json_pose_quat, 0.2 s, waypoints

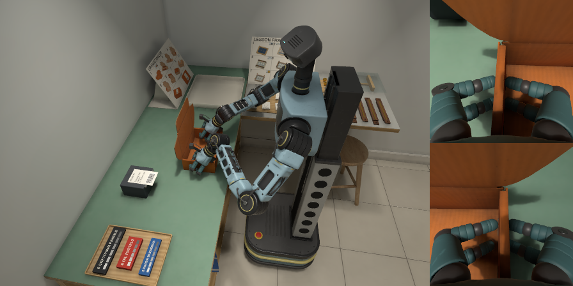R 492 -109 19, 61 -6 -79, -2 -100 6, 11, tips 19 -12 108, 19 15 107, -19 13 108, -19 -18 108. L 493 123 19, 60 8 -79, 3 -100 -7, 8, tips 19 12 106, 19 -13 108, -19 -12 108, -19 12 107. Base. Camera 212 992 1027, 14 -72 -68, -99 -16 -3
{"right": {"position": [0.492, -0.109, 0.019], "rotation": [0.032, 0.945, 0.001, 0.324], "gripper": 0.011, "thumb": [0.019, -0.012, 0.108], "index": [0.019, 0.015, 0.107], "middle": [-0.019, 0.013, 0.108], "ring": [-0.019, -0.018, 0.108]}, "left": {"position": [0.493, 0.123, 0.019], "rotation": [0.039, -0.947, -0.005, -0.320], "gripper": 0.008, "thumb": [0.019, 0.012, 0.106], "index": [0.019, -0.013, 0.108], "middle": [-0.019, -0.012, 0.108], "ring": [-0.019, 0.012, 0.107]}, "base": [0.000, 0.000, 0.000]}

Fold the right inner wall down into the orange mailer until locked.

{"right": {"position": [0.496, -0.110, 0.046], "rotation": [0.035, 0.937, 0.000, 0.346], "gripper": 0.029, "thumb": [0.019, -0.023, 0.109], "index": [0.019, 0.022, 0.108], "middle": [-0.019, 0.023, 0.108], "ring": [-0.019, -0.024, 0.109]}, "left": {"position": [0.496, 0.124, 0.051], "rotation": [0.039, -0.944, -0.004, -0.327], "gripper": 0.029, "thumb": [0.019, 0.024, 0.108], "index": [0.019, -0.024, 0.108], "middle": [-0.019, -0.024, 0.108], "ring": [-0.019, 0.025, 0.108]}}
